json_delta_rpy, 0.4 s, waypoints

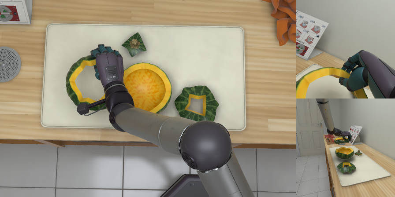R 580 441 153, 43 37 -82, 87 6 49, 15, tips 15 29 124, 21 59 125, 4 59 125, -12 56 122, -28 56 109. Base. Camera 246 274 1425, 17 1 -99, 3 -100 0

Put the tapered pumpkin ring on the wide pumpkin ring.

{"arm": {"position": {"x": -11.0, "y": -58.4, "z": 10.3}, "rotation": {"roll": -1.7, "pitch": 2.8, "yaw": 27.0}, "grip": 0.00, "thumb": {"thumb_x": 4.7, "thumb_y": 30.0, "thumb_z": -12.0}, "index": {"index_x": -0.8, "index_y": -14.5, "index_z": -6.0}, "middle": {"middle_x": 0.5, "middle_y": -5.1, "middle_z": -1.7}, "ring": {"ring_x": 0.4, "ring_y": -3.0, "ring_z": -1.4}, "little": {"little_x": 0.1, "little_y": 0.7, "little_z": 0.0}}}
